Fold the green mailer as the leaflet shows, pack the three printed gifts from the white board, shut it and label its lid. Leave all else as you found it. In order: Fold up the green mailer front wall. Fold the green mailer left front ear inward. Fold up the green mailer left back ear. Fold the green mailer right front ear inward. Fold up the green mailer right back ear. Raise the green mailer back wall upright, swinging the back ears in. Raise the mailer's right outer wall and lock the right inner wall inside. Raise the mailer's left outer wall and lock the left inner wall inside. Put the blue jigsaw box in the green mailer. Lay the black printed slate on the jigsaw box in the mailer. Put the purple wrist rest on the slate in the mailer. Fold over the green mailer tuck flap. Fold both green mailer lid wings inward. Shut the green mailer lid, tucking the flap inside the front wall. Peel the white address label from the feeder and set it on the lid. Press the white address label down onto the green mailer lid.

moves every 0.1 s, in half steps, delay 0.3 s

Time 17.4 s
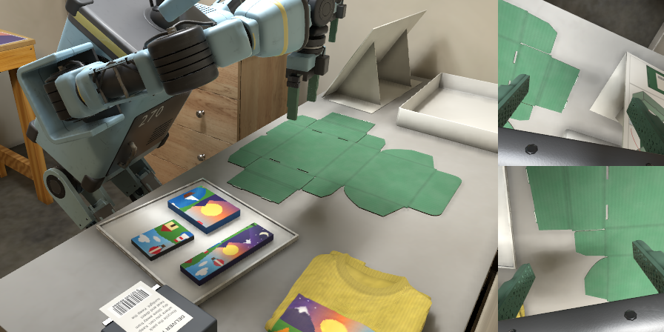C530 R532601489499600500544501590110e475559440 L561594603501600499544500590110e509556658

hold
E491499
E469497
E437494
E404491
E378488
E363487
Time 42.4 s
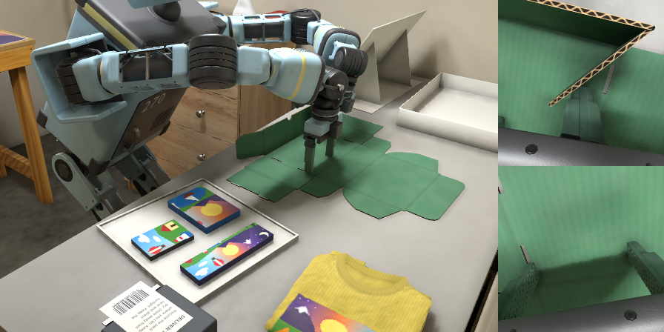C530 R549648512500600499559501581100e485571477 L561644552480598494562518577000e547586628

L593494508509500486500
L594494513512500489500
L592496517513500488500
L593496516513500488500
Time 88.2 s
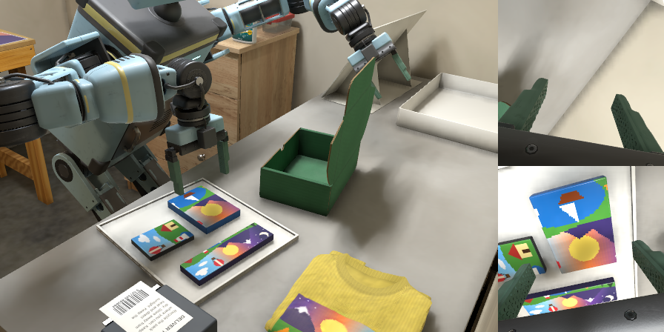C530 R480628455510599490571500570109e406577423 L596600532555570454574434489072e542562630

hold
L500502500
hold
hold
L499500498
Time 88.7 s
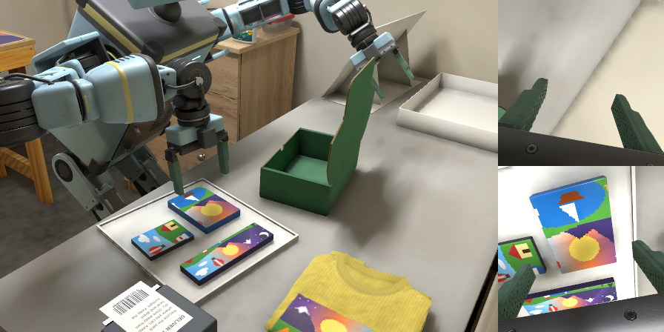C530 R480628455510599490571500570109e406577423 L597600531556568453571431486072e542563631

R497500500 L497500500
hold
hold
hold
R501540502
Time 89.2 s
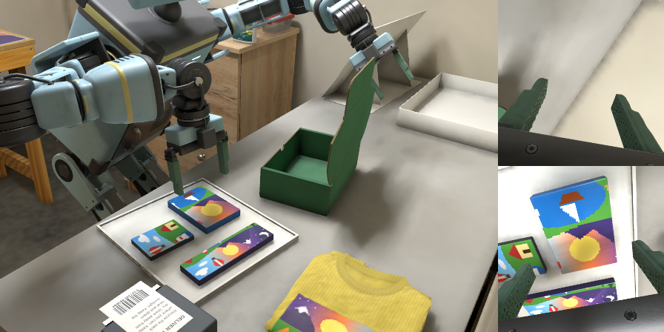C530 R479628455510599490571500570109e406577423 L597600531556568453571431486072e542563631

R501580502
R501586502
R500568500e503516498
R500538500
hold
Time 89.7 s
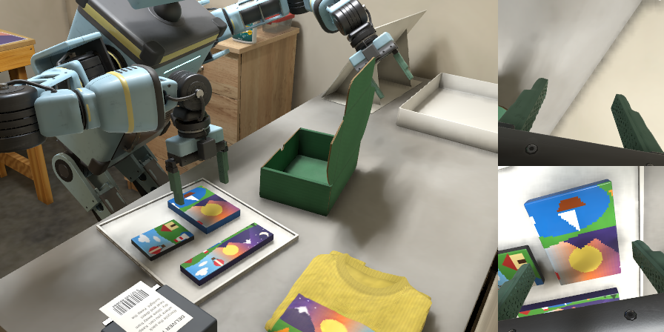C530 R480637455510599490571500570109e407580422 L597600531556568453571431486072e542563631

hold
R500502500500500500497
hold
R501500502502500499497
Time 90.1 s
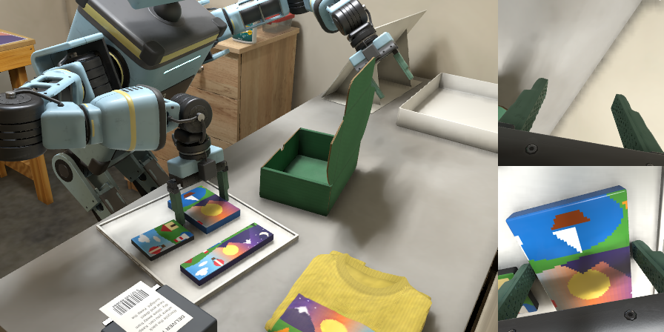C530 R479646455510599490571500570109e407582422 L597600531556568453571431486072e542563631

hold
R500502500500500500497
R500502500
R500500500500500500497
